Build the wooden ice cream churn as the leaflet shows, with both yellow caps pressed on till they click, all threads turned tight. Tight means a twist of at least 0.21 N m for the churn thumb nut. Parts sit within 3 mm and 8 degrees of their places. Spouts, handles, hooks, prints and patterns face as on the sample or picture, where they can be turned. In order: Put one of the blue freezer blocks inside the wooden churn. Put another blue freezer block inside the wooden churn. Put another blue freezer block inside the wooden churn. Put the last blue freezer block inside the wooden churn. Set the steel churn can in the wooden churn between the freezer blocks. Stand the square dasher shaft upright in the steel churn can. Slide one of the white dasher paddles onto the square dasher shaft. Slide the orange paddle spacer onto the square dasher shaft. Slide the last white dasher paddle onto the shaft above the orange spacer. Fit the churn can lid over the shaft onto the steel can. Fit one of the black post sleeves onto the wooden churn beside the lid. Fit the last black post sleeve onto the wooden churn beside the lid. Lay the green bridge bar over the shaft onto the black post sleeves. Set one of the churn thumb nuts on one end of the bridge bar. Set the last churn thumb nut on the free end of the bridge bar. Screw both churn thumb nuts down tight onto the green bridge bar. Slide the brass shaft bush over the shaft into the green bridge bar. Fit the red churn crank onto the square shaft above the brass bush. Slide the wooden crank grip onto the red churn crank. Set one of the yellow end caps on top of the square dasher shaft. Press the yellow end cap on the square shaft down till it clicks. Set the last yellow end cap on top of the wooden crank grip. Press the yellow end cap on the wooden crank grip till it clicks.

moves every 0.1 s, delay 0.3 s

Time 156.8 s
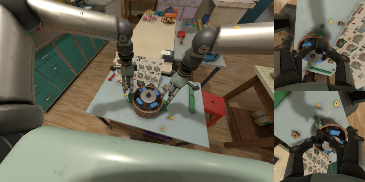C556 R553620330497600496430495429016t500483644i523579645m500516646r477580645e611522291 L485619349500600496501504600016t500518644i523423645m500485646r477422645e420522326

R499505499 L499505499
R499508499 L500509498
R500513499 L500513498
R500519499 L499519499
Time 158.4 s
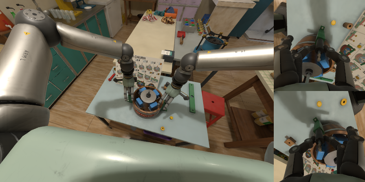C556 R553644330498600496430496429016t500483644i523579645m500516645r477580645e608535298 L485643349500600496502504600016t500518644i523423645m500485646r477422645e423536331

Rt500505498m500491497 L499501498t500494498m500509497
R500501499t500499500i500501500m500500501r500501500 Lt500501500m500500501
Ri500501500m500501500r500501500 Lm500499500
R500500499t500499500 Lt500501500
Rm500500499 L499500499
Rt500497500m500502500 Lt500502500m500498500
R499497498t500492500i500507496m500507500r500507496 L499497499t500507500i500492496m500492500r500492496
R499495499t500488500i500513493m500511500r500513493 L500495499t500509500i500484491m500490500r500486492
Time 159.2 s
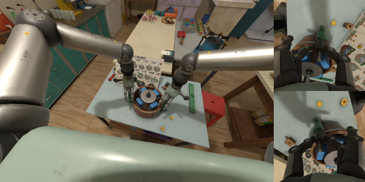C556 R553644330498600496430496429020t500481644i523580645m500519646r477580645e609535298 L485643349500600496502504600020t500520644i523423645m500483646r477422645e423536331

R499491499t500487500i500517489m500512500r500517489 L500491499t500506500i500483491m500494500r500486492
R500486499t500487500i500515489m500512500r500515489 L499486499i500484489r500487491
R501477500500501500500t500490500i500509493m500510500r500509493 L492479500i500489492r500488491
R505469501500503500500i500506495r500506495 L483475502500499500500i500493494r500490492e486483492
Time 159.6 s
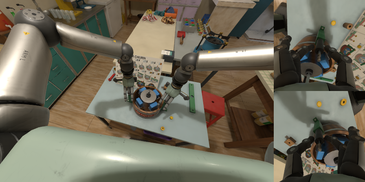C556 R553643330498600496430496429032t500475644i523586642m500524646r477586642e609535298 L485642349500600496502504600031t500525644i523416642m500476646r477416642e423536331

R515467505500507500500i500504497r500504497 L468480504
R526471510500510500500e512486484 L456487507501499500500i500499499
R537482515500512500500e514493484 L450491507501499500500
R543495518500513500500e514502487 L448493508501499501500
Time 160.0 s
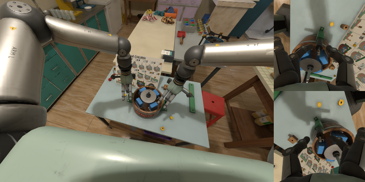C556 R554634330498600496428496431056t500463644i523600632m500537646r477600631e610530295 L481634349500600496501504600036t500528644i523399630m500474646r477401632e419530328

R545506518500514500500i500501499r500501499e512508491 L449494508501499501500i500497497
R546511518501515499500 L450494508501498501500i500497497
R544514517501516499500 L451494507
R543516517501517499500 L453495506501499500500
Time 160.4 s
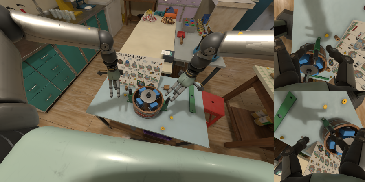C556 R569626337497600497417495444059t500461644i523602630m500538646r477602630e617527288 L461630353500600498500502600036t500528644i523400631m500474646r477398630e403528321

R543517517501517499500 L459495505
R543517516501517499500 L467496504501499501500
R543519517501517500500 L476497503
R541522516500516500500e499522508 L485498502e497498496
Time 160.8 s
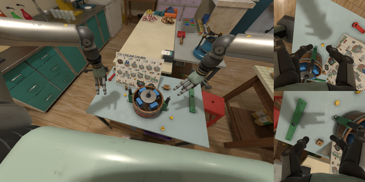C556 R588632345496600498406496466059t500461644i523601630m500538646r477601630e622532285 L439628356500600499498501600036t500528644i523400631m500474646r477398630e388529312

R539526515500516499500 L493498500
R536529514501516499500
R532533512501515499500
R527537510501514499500
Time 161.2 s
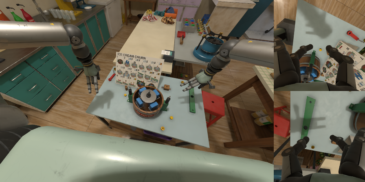C556 R607641353496600499401496491059t500461644i523601630m500538646r477601630e623540286 L428627358500600499497501600036t500528644i523400631m500474646r477398630e382529307

R519540508501512499500
R512540504501510499500
R505535501501507499500
R501530500501505499500
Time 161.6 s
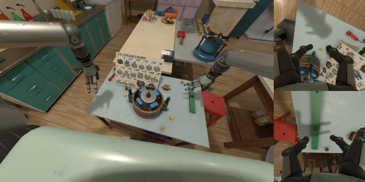C556 R621656359496600499401496514059t500461644i523601630m500538646r477601630e619551292 L428627358500600500497500600036t500528644i523400631m500474646r477398630e382529307

R500521499
R499514499
R499505499
R499501498
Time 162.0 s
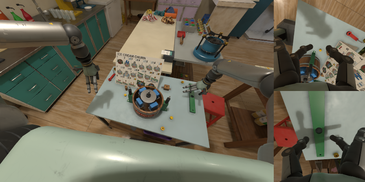C556 R625672360497600500404497526059t500461644i523601630m500538646r477601630e615563295 L428627358500600500497500600036t500528644i523400631m500474646r477398630e382529307

hold
hold
hold
hold
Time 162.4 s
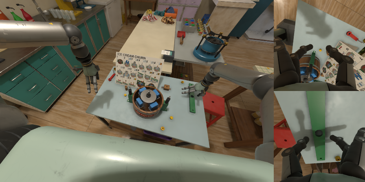C556 R625676360497600500404497527059t500461644i523601630m500538646r477601630e614565296 L428627358500600500497500600036t500528644i523400631m500474646r477398630e382529307

hold
R499504498500501500500t500503500m500497500
R499508497i500501499m500495500r500501499
R499512497t500511499i500499501m500483498r500499501
R499512499501500501500t500502500i500501499m500499500r500501499
R499511499i500502498m500502501r500502498
